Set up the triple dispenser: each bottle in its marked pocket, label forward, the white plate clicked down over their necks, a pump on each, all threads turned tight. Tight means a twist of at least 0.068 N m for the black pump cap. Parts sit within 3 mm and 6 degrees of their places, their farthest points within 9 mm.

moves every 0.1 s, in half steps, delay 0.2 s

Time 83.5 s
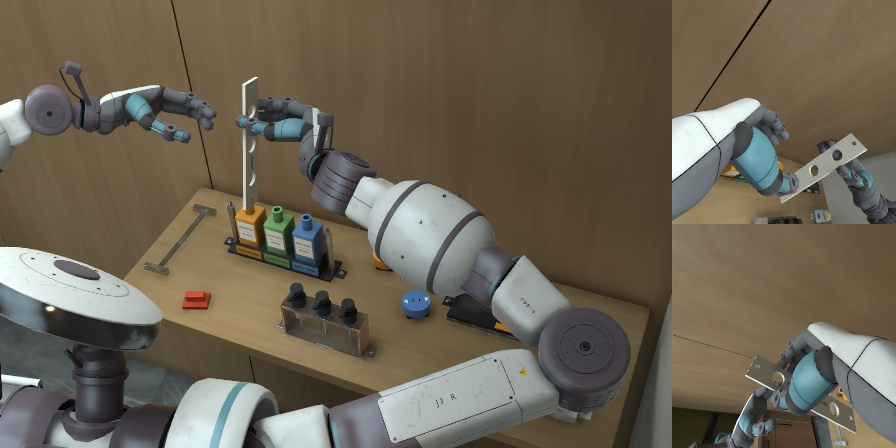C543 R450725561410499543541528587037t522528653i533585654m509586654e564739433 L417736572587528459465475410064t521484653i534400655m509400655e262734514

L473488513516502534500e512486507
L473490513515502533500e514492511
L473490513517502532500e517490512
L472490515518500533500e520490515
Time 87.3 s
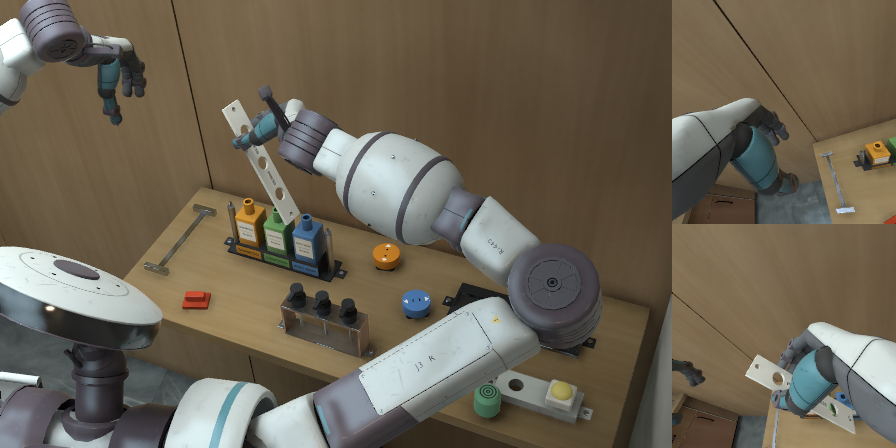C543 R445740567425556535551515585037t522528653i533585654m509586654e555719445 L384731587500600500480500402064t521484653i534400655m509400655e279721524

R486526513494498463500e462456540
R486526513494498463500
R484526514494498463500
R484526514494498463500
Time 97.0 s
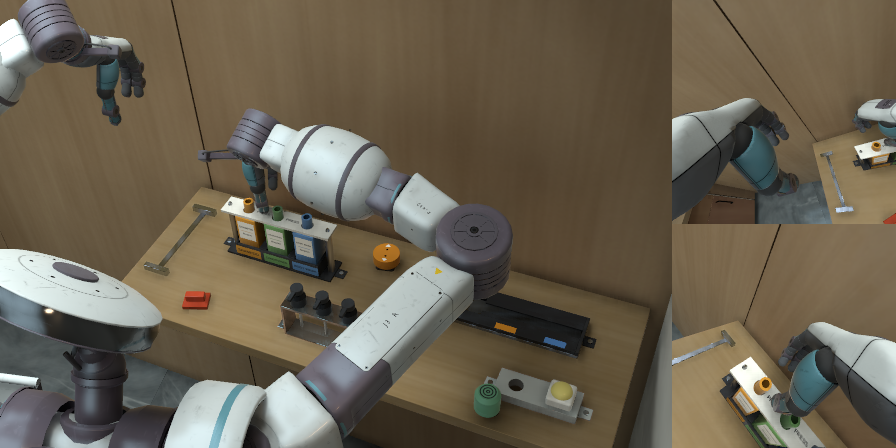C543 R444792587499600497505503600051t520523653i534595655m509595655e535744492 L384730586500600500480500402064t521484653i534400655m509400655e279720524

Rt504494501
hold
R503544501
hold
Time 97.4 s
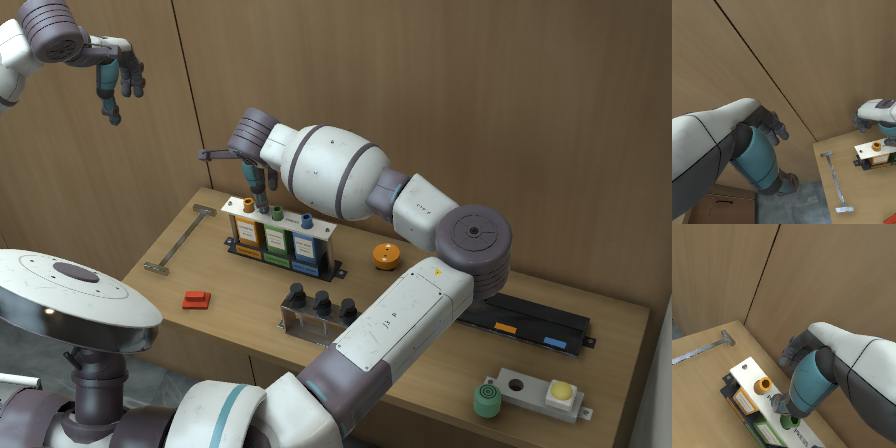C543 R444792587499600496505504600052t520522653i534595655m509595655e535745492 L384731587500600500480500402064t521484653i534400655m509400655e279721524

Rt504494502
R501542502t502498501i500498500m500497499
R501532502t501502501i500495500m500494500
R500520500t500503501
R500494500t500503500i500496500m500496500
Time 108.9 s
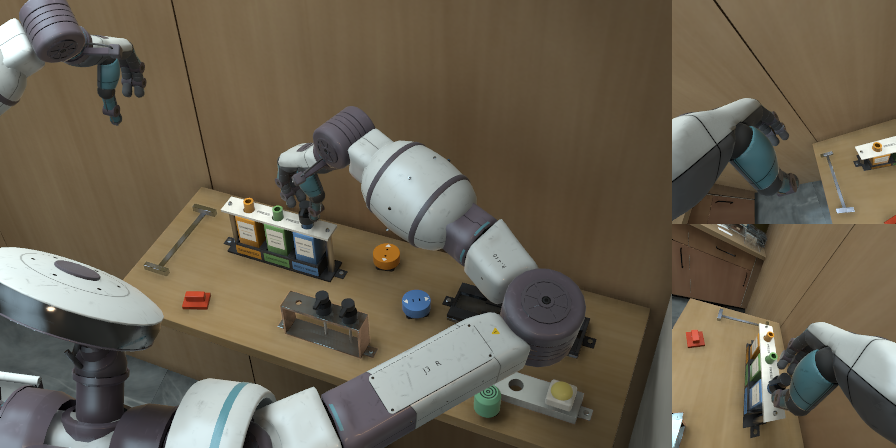C543 R465783567498600501440499580040t522528653i534587654m509588654e556751463 L384731587500600500480500402064t521484653i534400655m509400655e279720524

R499498498497500499500
R494498496496494497500
R482500495499484498500
R471502494500476500500
R462502494500474500500
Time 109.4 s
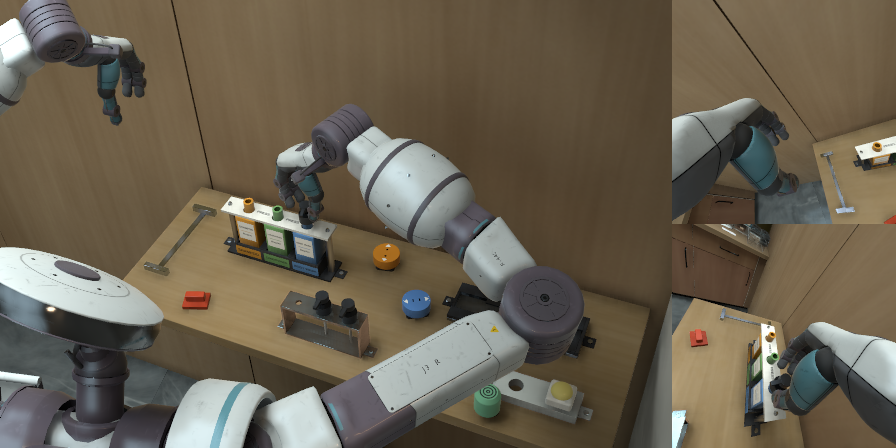C543 R464782566500600499438500578039t522528653i534588654m509588654e556750463 L384731587500600500480500402064t521484653i534400655m509400655e279720524

R458500500500474500500e481508535
R459500511500474500500
R466502523498474501500
R477502531500476500500
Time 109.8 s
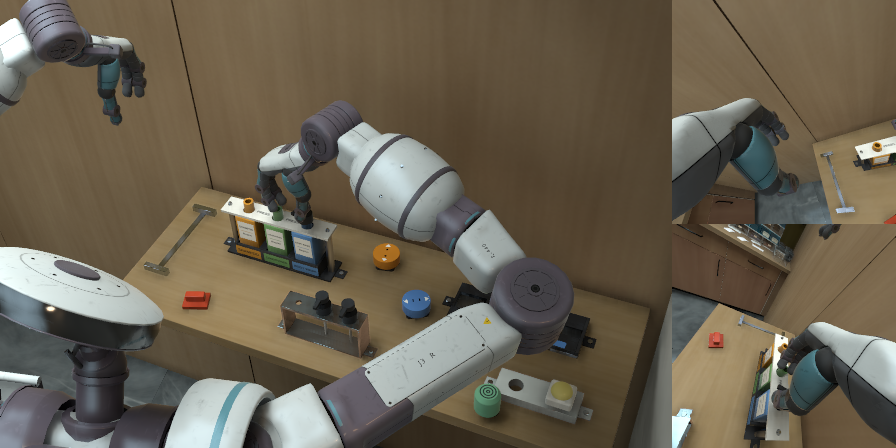C543 R456782565500600499424500565039t522528653i534588654m509588654e553751469 L384731587500600500480500402064t521484653i534400655m509400655e279720524

R490502536500476500500t500501500
R505502533500474500500t499501501e479490530
R518500529500480500500e486484518
R530498526
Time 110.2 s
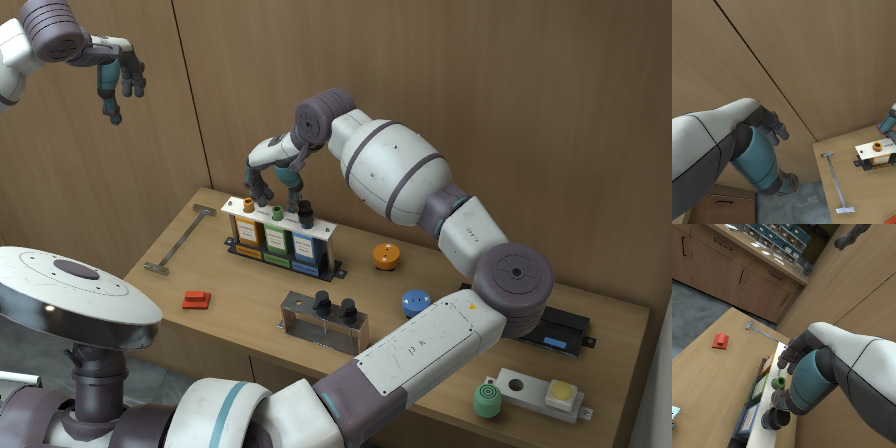C543 R452783572500600499413500549039t522528653i534588654m509588654e547752478 L384731587500600500480500402064t521484653i534400655m509400655e279720524

R538502515500498500500
R541500503
R540500490
R534500477
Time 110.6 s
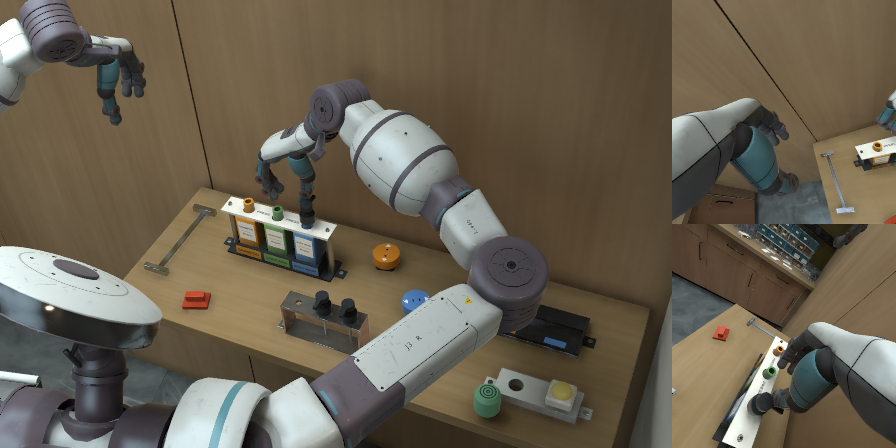C543 R458783576500600499410500543038t521530654i534588654m509588654e546750479 L384731587500600500480500402064t521484653i534400655m509400655e279720524

R524500467
R512500461t500499499e520510468
R501500460t501498499
R487502462
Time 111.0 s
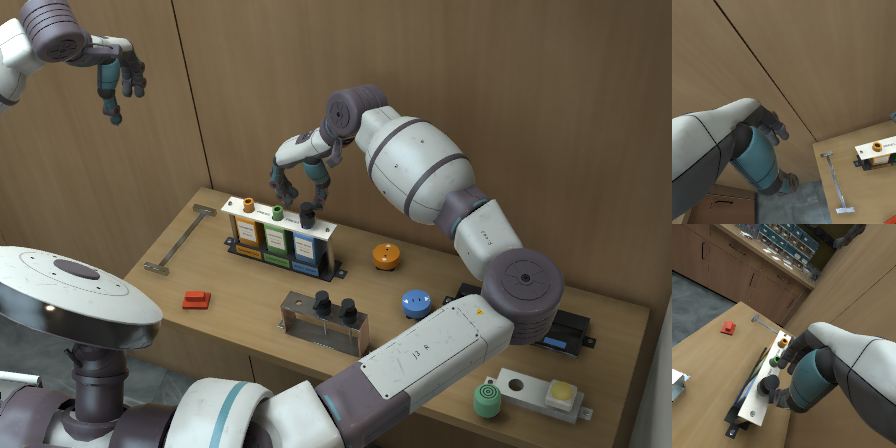C543 R465783571500600499410500543038t521529654i534588654m509588654e550751473 L384731587500600500480500402064t521484653i534400655m509400655e279720524

R474500468t501499500
R465502477
R460502490
R458502504
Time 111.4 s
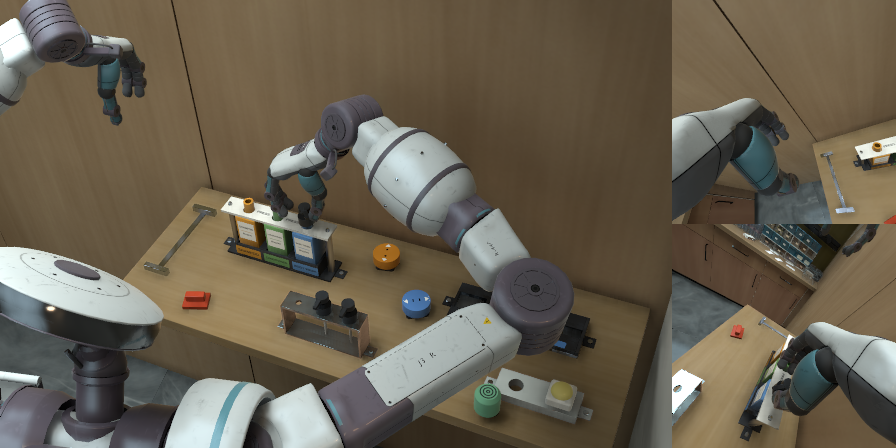C543 R461783563500600499410500543039t521528653i534588654m509588654e553751468 L384731587500600500480500402064t521484653i534400655m509400655e279720524

R462500518t501501500e480502534
R472500529
R481502535
R495500540t500502500
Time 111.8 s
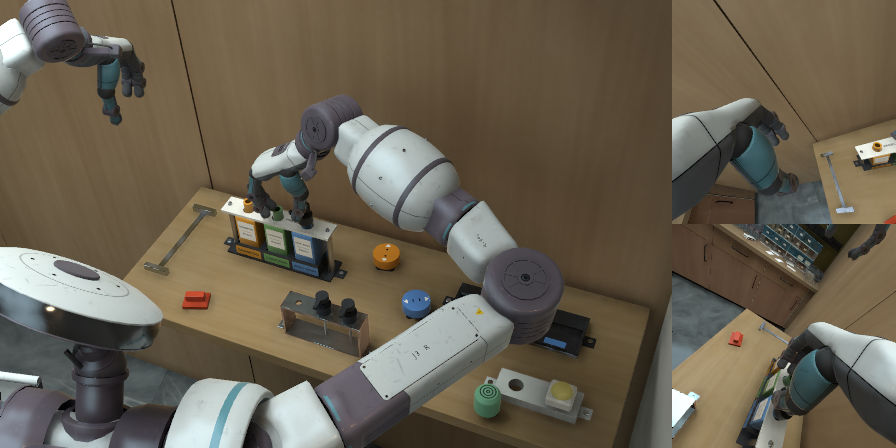C543 R453783565500600499410501543040t522527653i534588654m509588654e550750473 L384731587500600500480500402064t521484653i534400655m509400655e279720524

R507500539
R519500535
R529502528t499501500
R539502517
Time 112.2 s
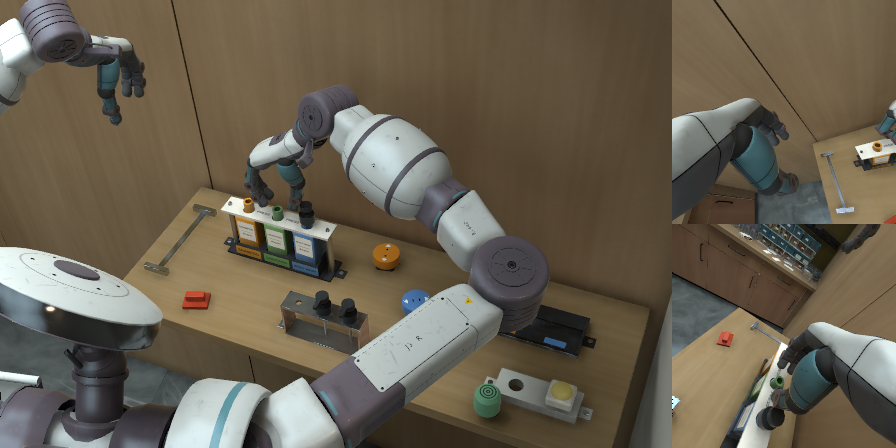C543 R453783573500600499410500543038t522529653i534588654m509588654e546750479 L384731587500600500480500402064t521484653i534400655m509400655e279720524

R537502504e508510489
R529500495t499499500
R515494495
R502484499t499498500
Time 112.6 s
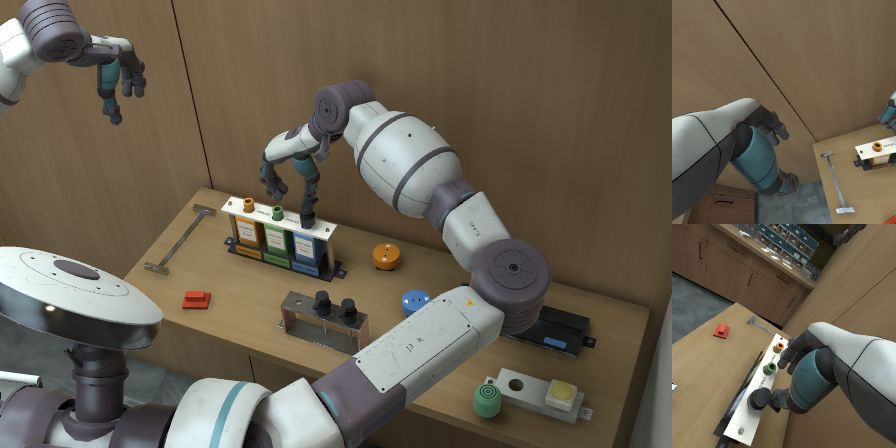C543 R460784576500600499410500543037t522530653i534588654m509588654e547751478 L384731587500600500480500402064t521484653i534400655m509400655e279720524

R496476500
R499472494t500499500
R508478481
R518488463
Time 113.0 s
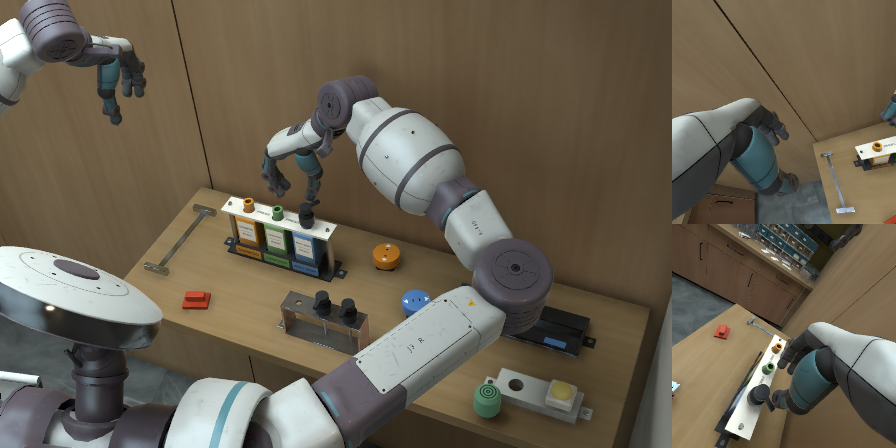C543 R461780576500600499410500543039t521529653i534588654m509588654e547750478 L384731587500600500480500402064t521484653i534400655m509400655e279720524

R522498457
R518506463
R509516478e513516481
R503524492
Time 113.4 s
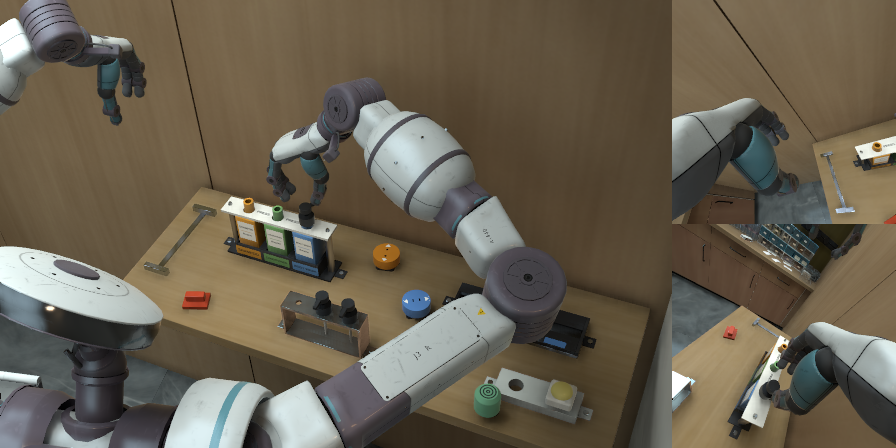C543 R464778568500600499410500543039t521528653i534588654m509588654e551749472 L384731587500600500480500402064t521484653i534400655m509400655e279720524

R500526500
R501520502
R500512500
hold
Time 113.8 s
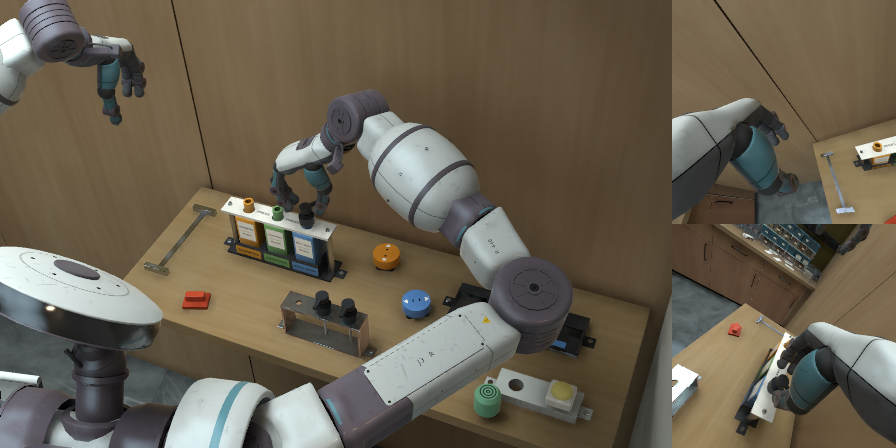C543 R465783566500600499410500543039t521528653i534588654m509588654e553751469 L384731587500600500480500402064t521484653i534400655m509400655e279720524

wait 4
Rt500503500i500497500m500497500
Rt500504500i500496500m500496500
Rt500504500i500496500m500496500
Rt500504500i500496500m500496500
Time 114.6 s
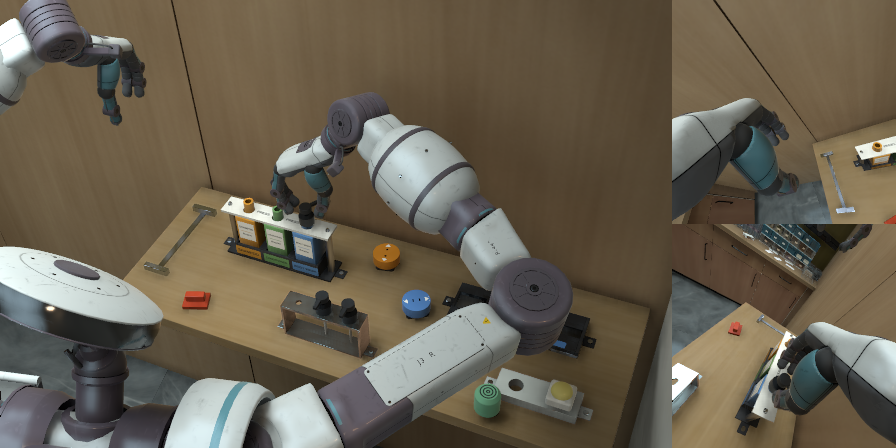C543 R465783566500600499410500543038t521529653i534587654m509587654e553752469 L384731587500600500480500402064t521484653i534400655m509400655e279720524

Rt500503500i500496500m500496500
Rt500503500i500496500m500496500
Rt500503500i500496500m500496500
Rt500504500i500496500m500496500
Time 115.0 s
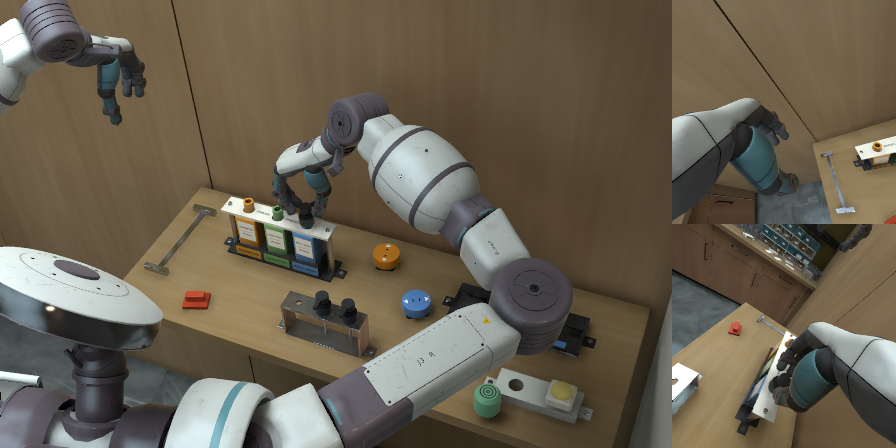C543 R465783566500600499410500543028t521534653i534582654m509582654e553752469 L384731587500600500480500402064t521484653i534400655m509400655e279720524

Rt500504500i500496500m500496500
Rt500504500i500496500m500496500
Rt500499500i500495500m500495500
Ri500495500m500501500
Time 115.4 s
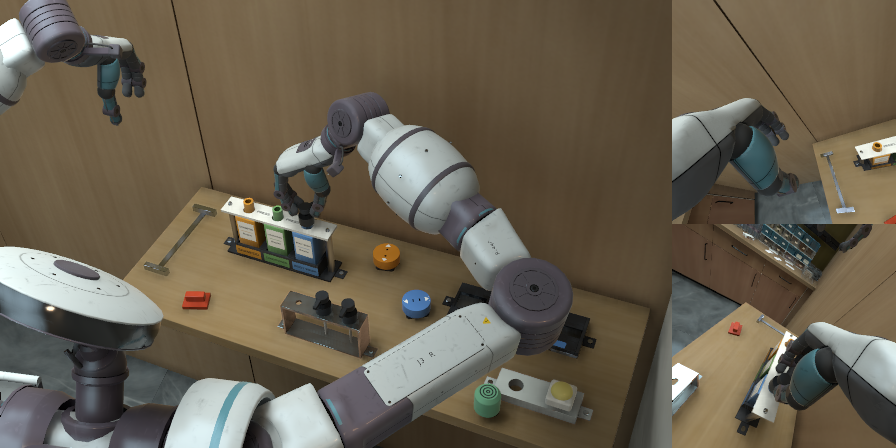C543 R465783566500600499410500543019t521537653i534577654m509577654e553752469 L384731587500600500480500402064t521484653i534400655m509400655e279720524

Ri500495500
Rt500502500i499500500m500499500
Rt501508498i499498499m500495499
Rt501512497i499497498m499493498
